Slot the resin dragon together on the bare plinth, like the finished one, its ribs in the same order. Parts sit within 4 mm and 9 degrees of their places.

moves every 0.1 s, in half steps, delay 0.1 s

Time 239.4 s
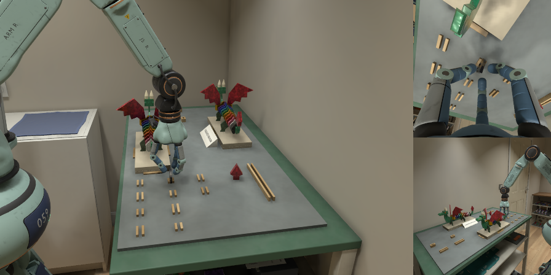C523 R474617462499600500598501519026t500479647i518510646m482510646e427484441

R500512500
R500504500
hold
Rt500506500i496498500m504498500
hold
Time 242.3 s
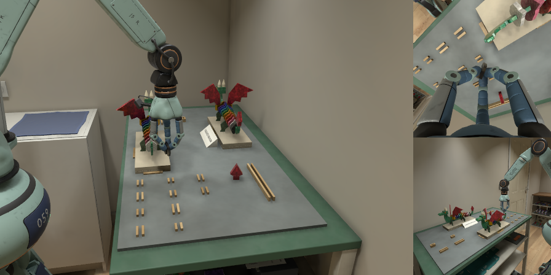C523 R471599466499600499578502563003t500490647i506507645m494506645e416475439

R489458512499464502500
R488462516499462502500
R485472521499462502500
R481482526500464500500
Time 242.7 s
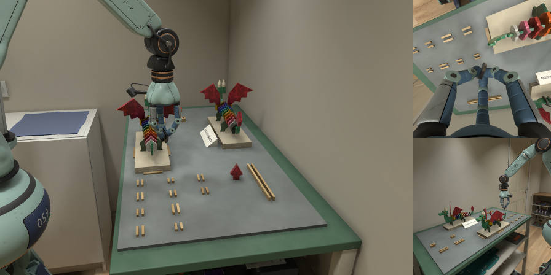C523 R469590469498600497557503582003t500490647i506507645m494506645e411472438

R476492532500464500500
R475500534499464502500
R475508531499462502500
R476518529500462500500
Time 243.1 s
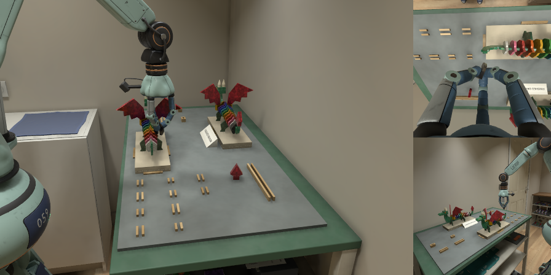C523 R464587475499600496533504594003t500490647i506507645m494506645e408471440

R478526526500464500500
R481534523499464502500
R483536523499464502500
R486534519498466499500
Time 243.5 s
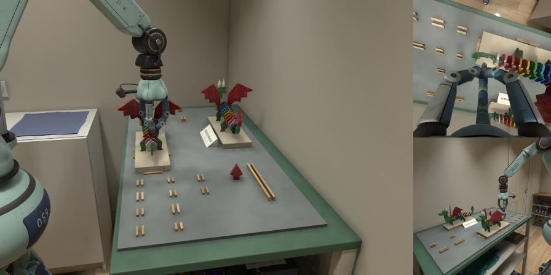C523 R459593481499600496505504600003t500490647i506507645m494506645e408473443

R488530516498472499500i490490493
R492520511500480500500
R495512506500488500500
R496504502
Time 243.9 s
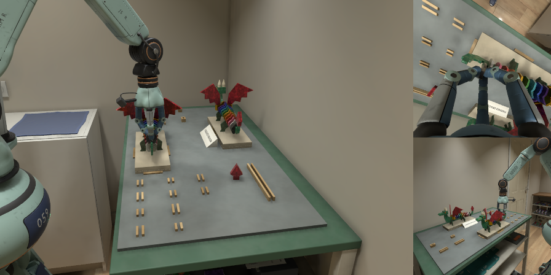C523 R457599484501600495484505598003t500490647i506506645m494506645e410475447

hold
hold
hold
hold
R503506500498502503500
